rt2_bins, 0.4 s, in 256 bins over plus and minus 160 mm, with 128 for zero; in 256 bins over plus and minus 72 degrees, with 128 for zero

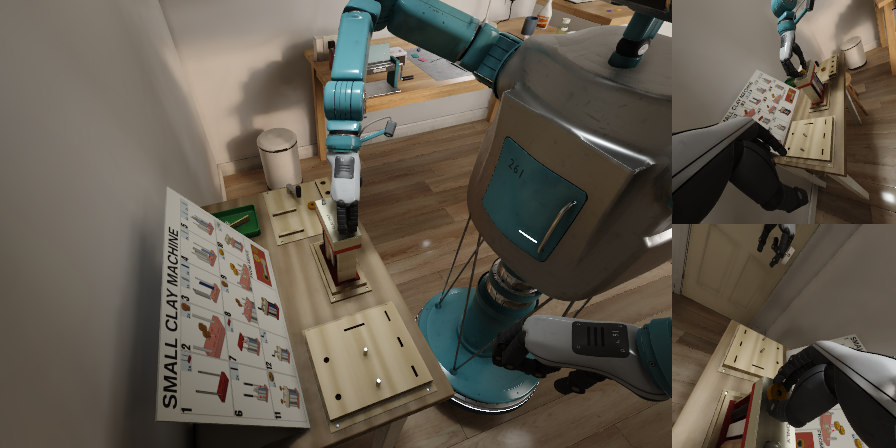R 490 -84 198, 0 -1 -100, 45 89 -1, 20, tips 15 28 124, 24 63 125, 7 64 124. L 400 280 253, 0 0 -100, -69 72 0, 35, tips 15 -12 125, 15 -81 126, 7 -43 74. Base. Camera 658 339 667, -22 -65 -72, -94 35 -3

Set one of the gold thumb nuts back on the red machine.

0 127 127 127 128 128 86 241 128 128 128 128 128 128 128 128 128 128 128 128 128 128 128 161 128 128 128 128 128 128 128 128 128 128 128 128
